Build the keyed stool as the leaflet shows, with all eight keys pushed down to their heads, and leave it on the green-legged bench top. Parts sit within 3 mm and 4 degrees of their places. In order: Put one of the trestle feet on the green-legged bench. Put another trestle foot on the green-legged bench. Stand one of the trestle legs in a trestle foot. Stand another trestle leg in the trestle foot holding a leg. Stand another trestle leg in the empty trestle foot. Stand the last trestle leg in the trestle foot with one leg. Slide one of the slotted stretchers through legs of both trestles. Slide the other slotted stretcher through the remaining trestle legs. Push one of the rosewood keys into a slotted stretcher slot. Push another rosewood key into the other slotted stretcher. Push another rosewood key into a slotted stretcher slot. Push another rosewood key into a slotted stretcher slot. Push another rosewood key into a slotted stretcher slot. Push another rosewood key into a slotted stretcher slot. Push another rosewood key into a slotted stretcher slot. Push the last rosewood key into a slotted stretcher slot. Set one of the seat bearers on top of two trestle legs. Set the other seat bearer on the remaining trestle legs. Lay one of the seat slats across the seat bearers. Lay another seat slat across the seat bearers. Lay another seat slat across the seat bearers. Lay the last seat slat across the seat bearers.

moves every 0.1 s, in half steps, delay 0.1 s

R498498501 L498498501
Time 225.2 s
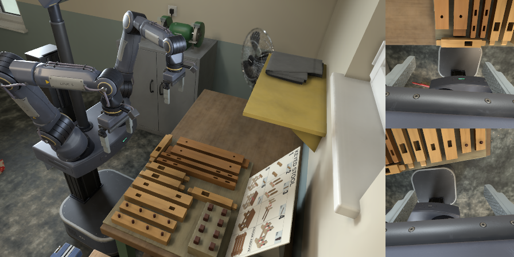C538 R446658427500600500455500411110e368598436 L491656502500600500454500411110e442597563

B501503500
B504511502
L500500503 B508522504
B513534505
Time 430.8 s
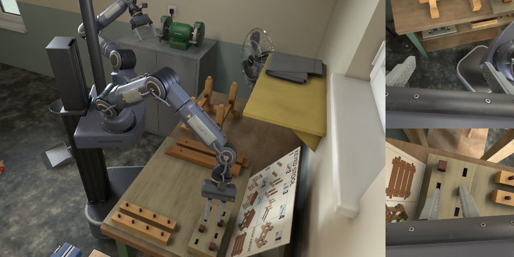C538 R530702376485587454402492517031e485612442 L447641634547579461436500423110e357640645

R500518439498532488500
R499512457498522491500
R500504477498512494500
hold
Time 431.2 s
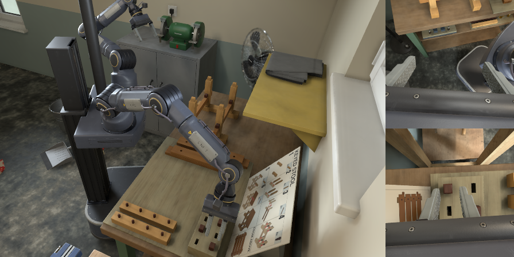C538 R530705365482588456407499536031e486620437 L447641634547579461436500423110e357640645

hold
R498498501
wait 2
R498498501
R500498503
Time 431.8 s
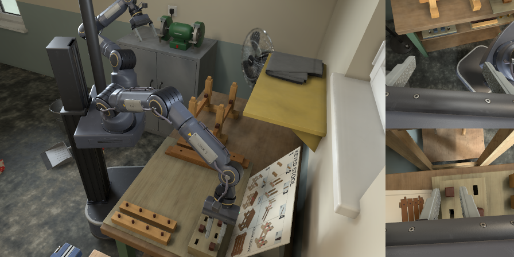C538 R530705364482588456407500538031e486621437 L447641634547579461436500423110e357640645

hold
hold
hold
R499508498
R499518498503502500500
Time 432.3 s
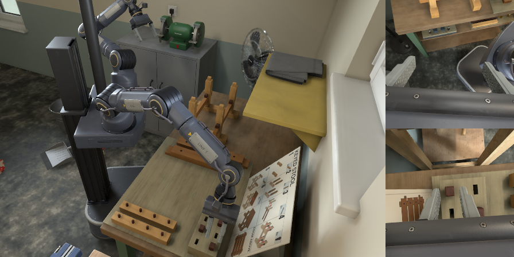C538 R530705365482588456407500538031e487621437 L447641634547579461436500423110e357640645

R499532498
R499540498
R500544500
R500538500
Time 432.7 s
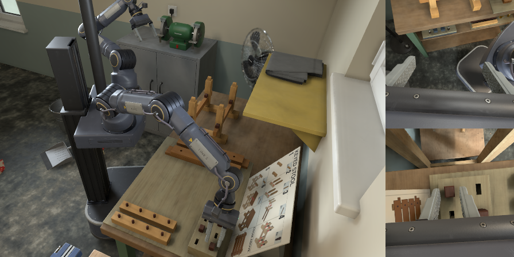C538 R530712364482589457408499539031e488625436 L447641634547579461436500423110e357640645

R498522501
R497508500
hold
R497498500500500500469
hold
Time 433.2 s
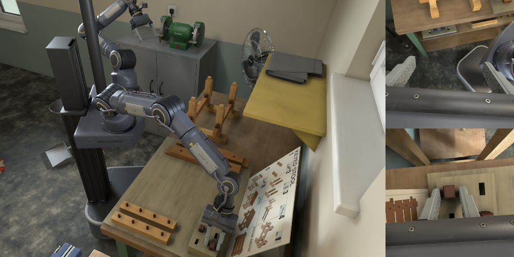C538 R530716364482589457408499538031e489628435 L447641634547579461436500423110e357640645

hold
hold
hold
hold
hold
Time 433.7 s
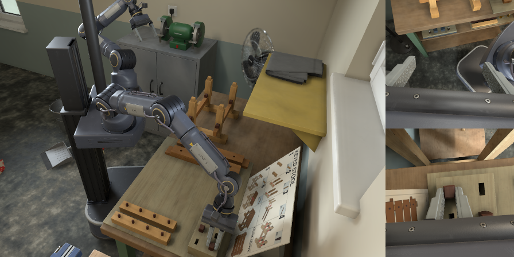C538 R530716364482589457408499538017e489628435 L447641634547579461436500423110e357640645

hold
R500468500
R500434503
R498406510
R496402527
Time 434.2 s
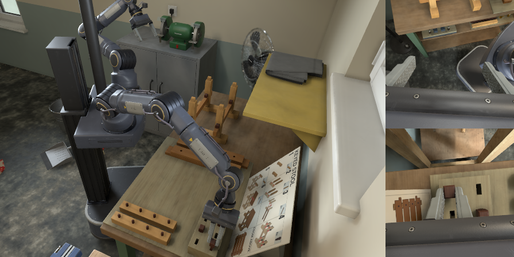C538 R530708365482588457408499538017e488625436 L447641634547579461436500423110e357640645

R493432562
R488466597e481420546
R486488617
R487490618
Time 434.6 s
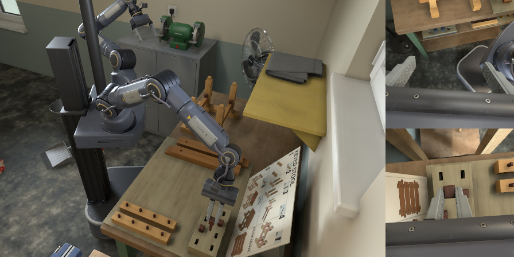C538 R529696379482588457408500538017e484609443 L447641634547579461436500423110e357640645

R488490620
R487490615
R485490619
R486490617
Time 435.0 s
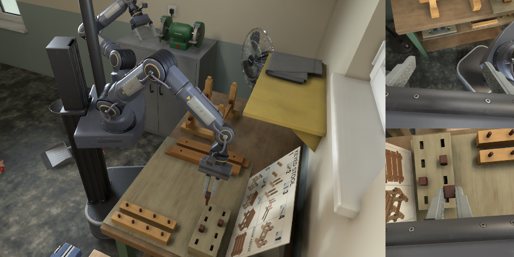C538 R526694403482588457408500538017e481597454 L447641634547579461436500423110e357640645

R487490615e483468539
R488492620e483472539
R487490618e486476540
R487490615e488478540
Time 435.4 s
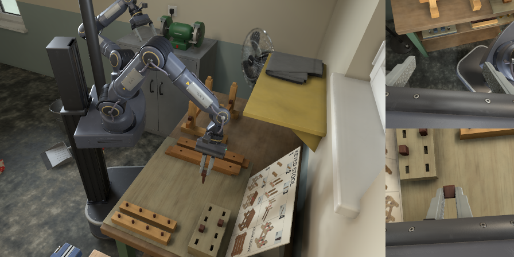C538 R524692431482588457408500538017e476589466 L447641634547579461436500423110e357640645

R487490615e490480539
R486492617e494486538
R487492618
R486492614
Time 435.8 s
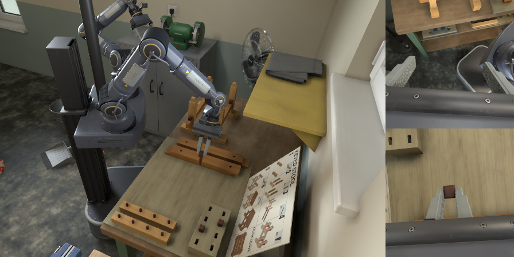C538 R521691452482588457408500538017e475586472 L447641634547579461436500423110e357640645

R490492616
R491492617
R497492618
R501494617
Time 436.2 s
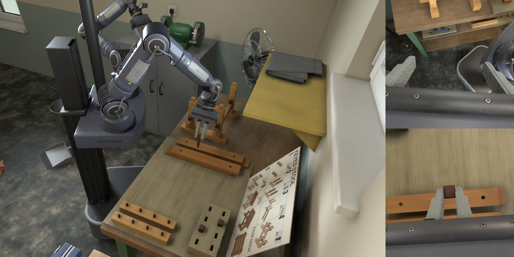C538 R520689479482588457408500538017e476585484 L447641635547579461436500423110e357640645

R510496618
R514496614e524520555
R521498616e527526560
R523500615e527532563
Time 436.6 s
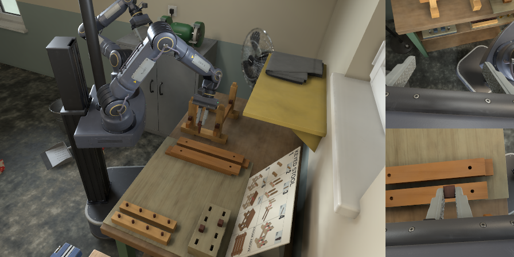C538 R522688500482588457408500538017e479587493 L447641635547579461436500423110e357640645

R524500614e525536567
R524498614e522540569
R519498613e519542569
R509500611e514542568
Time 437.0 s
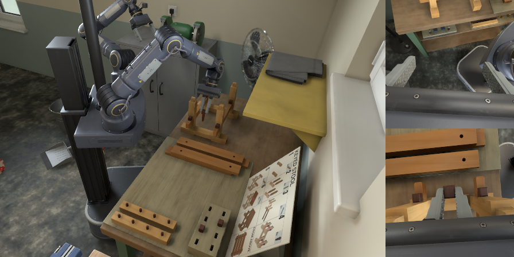C538 R527688524481588457408499539017e484595506 L447641635547579461436500423110e357640645

R479504599e499526560
R450504581e483508547
R438504550499498498500e476490524
R443502522
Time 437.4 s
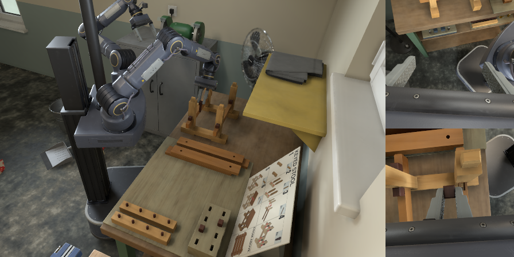C538 R520689544482588456407500538017e483600520 L447641635547579461436500423110e357640645

R467500501
R488500497
hold
hold
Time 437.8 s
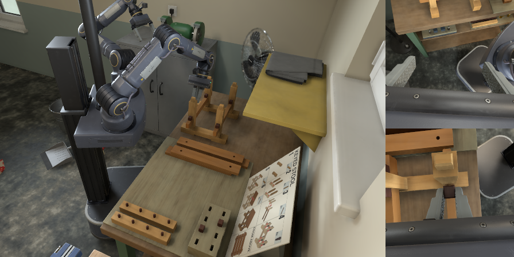C538 R516689545482588456407500538017e482598520 L447641635547579461436500423110e357640645

hold
hold
R498500497
hold
R499498496
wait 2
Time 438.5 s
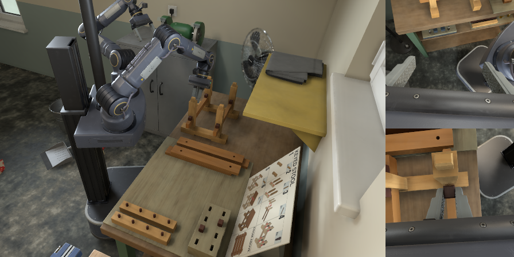C538 R516689545482588456407500538017e482598520 L447641635547579461436500423110e357640645

hold
R495504491502500499500
R493510485504500499500
R494518487
R498526494
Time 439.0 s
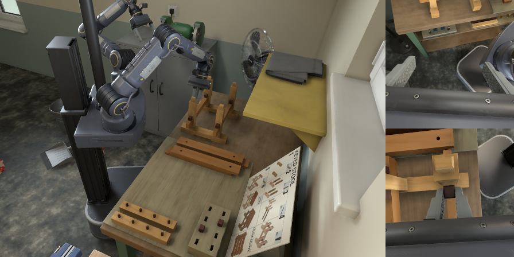C538 R516691543483589458407500538017e482597518 L447641635547579461436500423110e357640645

R499530498
R499530496
R498528494
R498528494
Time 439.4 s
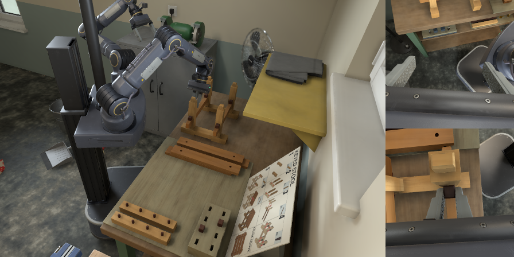C538 R516696543482589458407500538017e483599519 L447641635547579461436500423110e357640645

R498526497
R498526497e501512517
R498526497e498512520
R497524500e498512520
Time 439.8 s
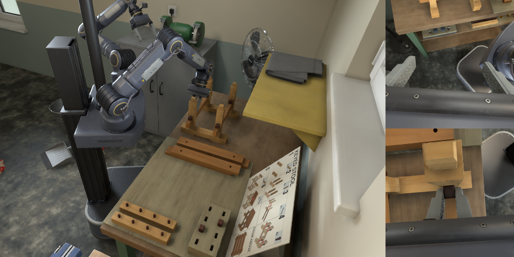C538 R516702542482589458408500538017e484601521 L447641635547579461436500423110e357640645

R499514498
R499504498
hold
hold
R499502498500500500511
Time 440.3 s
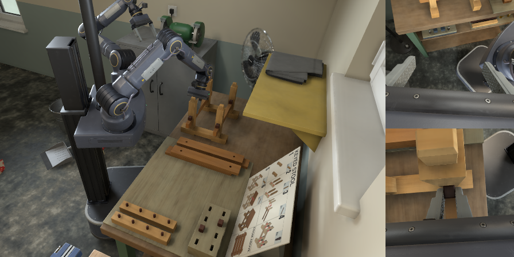C538 R516705542482589457407500538017e484603524 L447641635547579461436500423110e357640645

hold
hold
hold
R498502497
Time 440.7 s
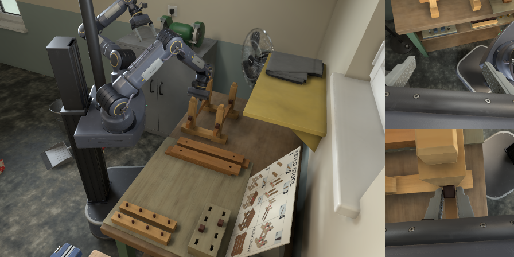C538 R516705542482589457407500538028e484603524 L447641635547579461436500423110e357640645

hold
R500490503
R504476512
R508468519
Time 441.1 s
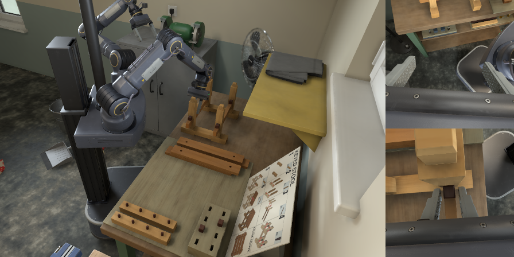C538 R516704543482589457407500538028e484603524 L447641635547579461436500423110e357640645

R507466518
R504476512
hold
R500496500
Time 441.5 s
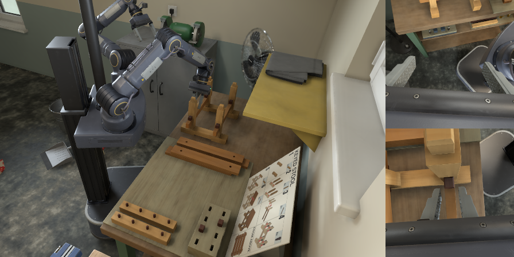C538 R517699546482589457407500538028e483602525 L447641635547579461436500423110e357640645

hold
hold
R515478493512500496503
R533454487522500490500
R548432474533500487500
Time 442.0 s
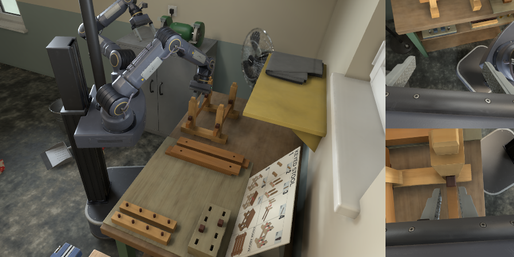C538 R520696546484591462407500538029e483601523 L447641635547579461436500423110e357640645

R551432462534500485500
R547444431533500487500
R533466404525500490500
R515492388516500495500
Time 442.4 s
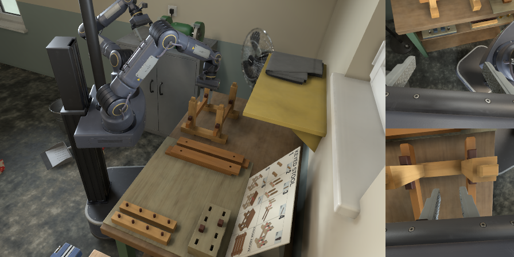C538 R529684536493598483407500538031e480590506 L447641635547579461436500423110e357640645

R503510382509500495500
R496520380e486484424
R495522378503500498500e487490429
R496522380504500499500
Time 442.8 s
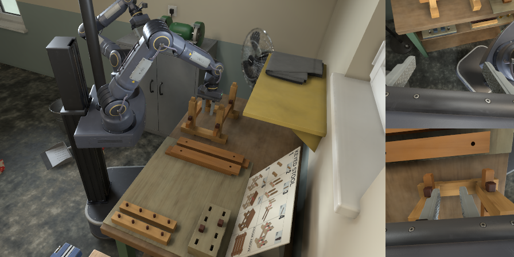C538 R530686512496599489407500538031e476585489 L447641635547579461436500423110e357640645

R495522378504500499500
R495522381
R495522381503500498500
R496522383
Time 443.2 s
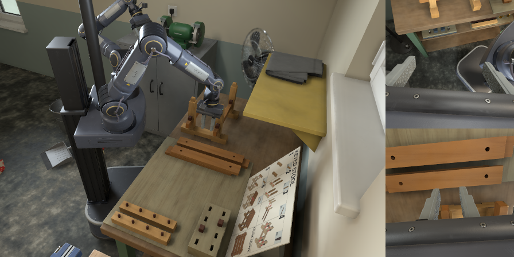C538 R529692485497600492407500537031e473584474 L447641635547579461436500423110e357640645

R495520381504500499500
R493522380504500499500
R494520384503500498500
R493520383505500496500
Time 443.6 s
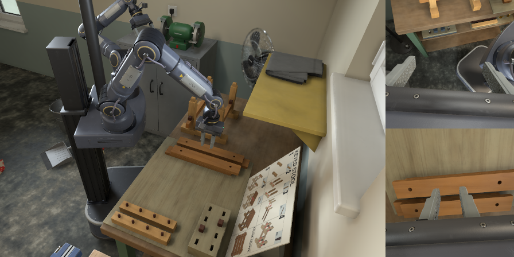C538 R528696461498600495407500537031e471586464 L447641634547579461436500423110e357640645

R492518381507502497500
R492516378507502497500e493522439
R492514384509500495500
R489512383512500496500
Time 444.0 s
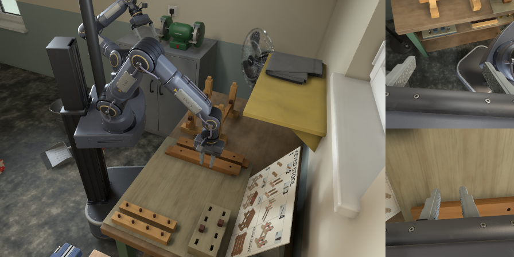C538 R527699440500600500408500538031e470589455 L447641634547579461436500423110e357640645

R487512385513500494500
R487512385513500494500
R487510385512500493500
R487510385512500493500
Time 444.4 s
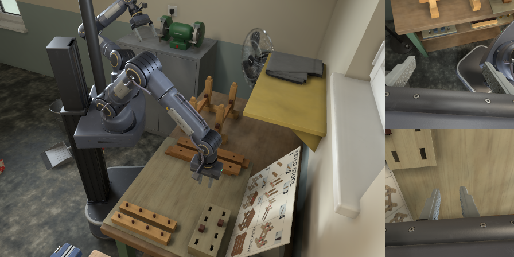C538 R525702416504599510408500538031e469595443 L447641634547579461436500423110e357640645

R487510385513500494500
R487510385513500494500
R488510389513500494500
R489508403509500495500
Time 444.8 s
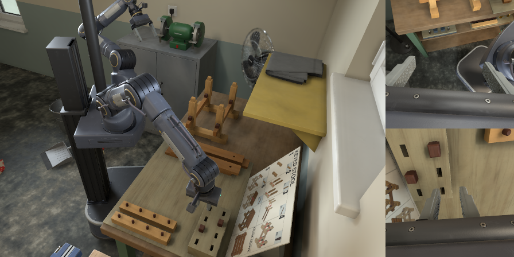C538 R522704392508598519407500538031e469607431 L447641634547579461436500423110e357640645

R492506429507500497500
R496502463503500498500
R498500484
hold
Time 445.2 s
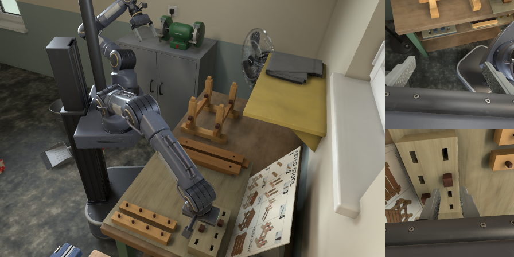C538 R521705379510597524407500538031e469620422 L447641634547579461436500423110e357640645

hold
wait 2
R500498503
R501498504
hold
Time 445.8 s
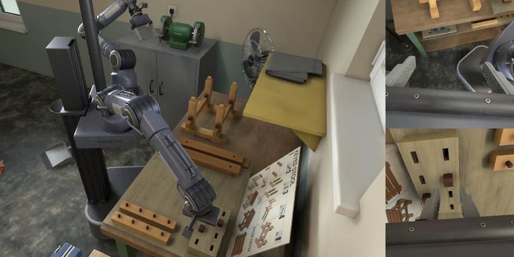C538 R521705380510597524407500538031e470620422 L447641634547579461436500423110e357640645

hold
hold
R500508500
R502518499
R502532499
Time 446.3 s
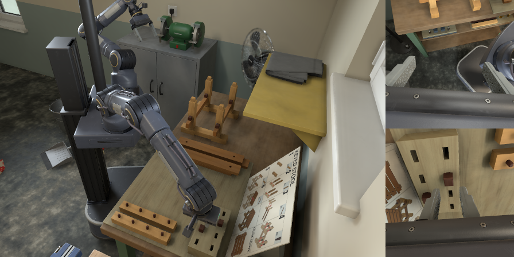C538 R521705380510597524407500538031e470620422 L447641634547579461436500423110e357640645

R500540497
R497544500
R498538501
R498522501
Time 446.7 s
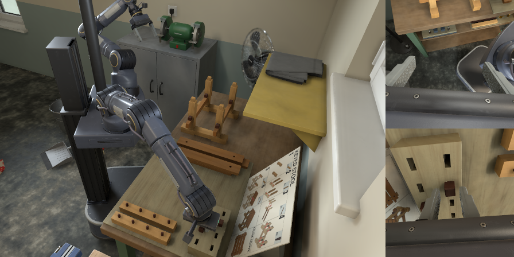C538 R522713379510597524407500538031e471625421 L447641634547579461436500423110e357640645

hold
hold
R500498500500498500469
hold
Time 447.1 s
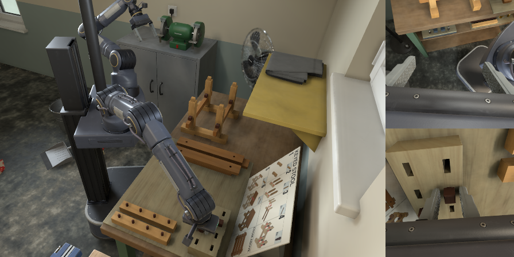C538 R522716379510597524407500538031e471627421 L447641634547579461436500423110e357640645

hold
hold
hold
hold
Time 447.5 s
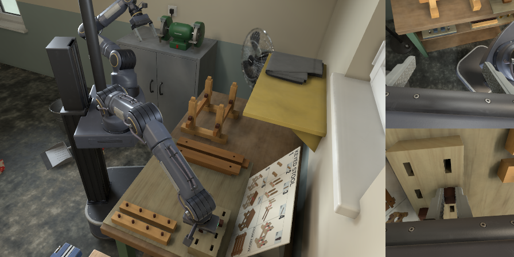C538 R522716379509597524407500537017e471627421 L447641634547579461436500423110e357640645

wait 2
R498474501
R498446501
R496418501
R489410506
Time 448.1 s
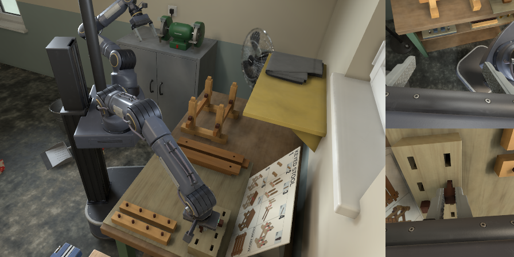C538 R522707379509597524407500537017e470622422 L447641634547579461436500423110e357640645

R464422516
R437446527e447420517
R417468533
R413482536
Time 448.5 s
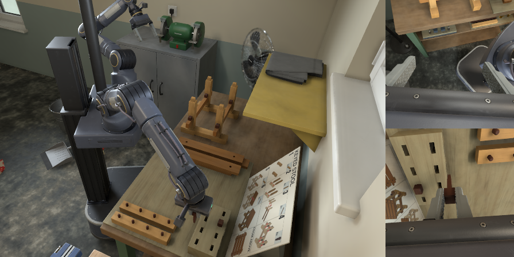C538 R511695384510597523407500537017e461606426 L447641634547579461436500423110e357640645

R424490533
R445494524
R469496512
R488500504
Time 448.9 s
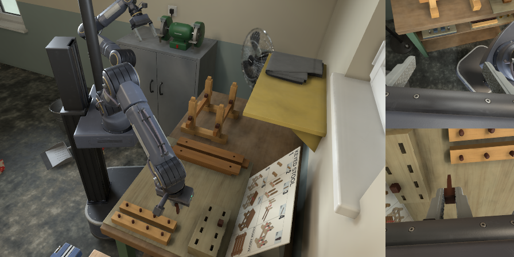C538 R499694389510597524407500537017e454598430 L447641634547579461436500423110e357640645

hold
hold
R500498500 B501501501
B505507508
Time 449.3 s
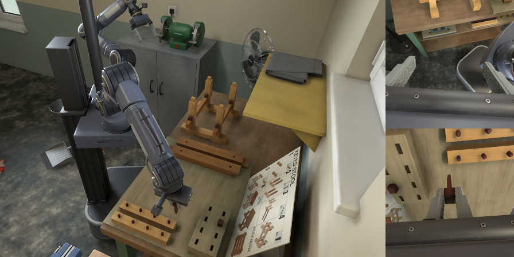C538 R499694389509597524407500537017e454598430 L447641634547579461436500423110e357640645

B512519521
B519533536
B525544546
B529551552
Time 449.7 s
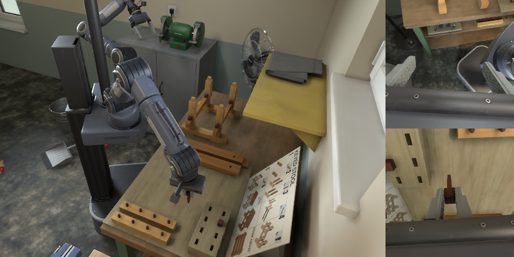C538 R517694410507597525404500529017e469597447 L443641650551579466443500418110e353640653

B529550552
B526545549
B520534537
B513521523
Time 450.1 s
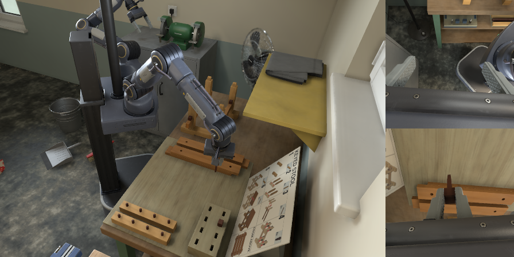C538 R540694443504597525401500517017e485598470 L437641672554579471454500411110e348640662

hold
hold
hold
hold
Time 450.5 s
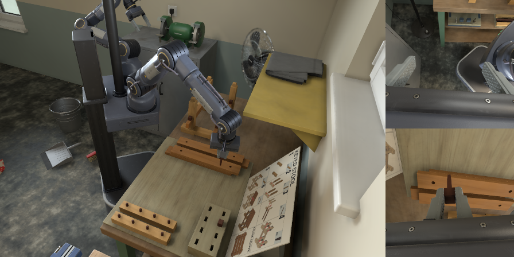C538 R543694449503597525401500514017e490598479 L435641675555579473456500410110e345640665

hold
hold
hold
R494490528500490500500
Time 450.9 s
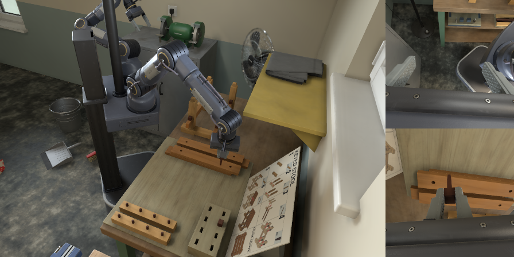C538 R544694450503597525401500514017e490598479 L435641676555579473456500410110e345640665

R486480560500478500500
R480468587499470498500
R477464603500464497500
R475462610500460497500
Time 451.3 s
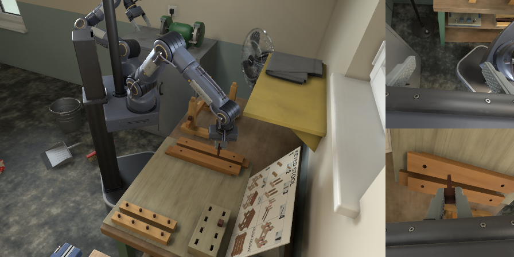C538 R541690463500597525400501498017e487592483 L435641676555579473456500410110e345640665

R475462610500460500500
R477462608500460500500
R478462607502462499500
R478464607502462499500
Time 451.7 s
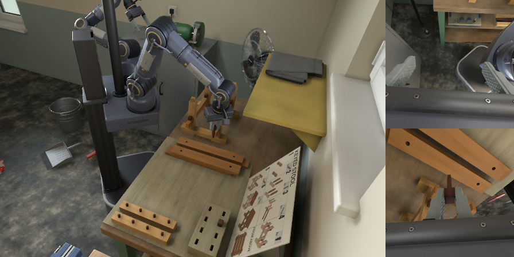C538 R536682485494597524404502470017e479583492 L435641676555579473456500410110e345640665

R482464612502460499500
R489470608500460500500
R499474608500460500500
R512482605503460500500
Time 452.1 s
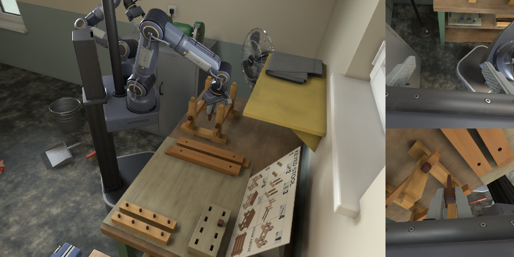C538 R533675508489597521417503445017e473578497 L435641676555579473456500410110e345640665

R522488605503460500500
R531494606503460500500
R537496604502460499500e566524506
R540498604503460500500
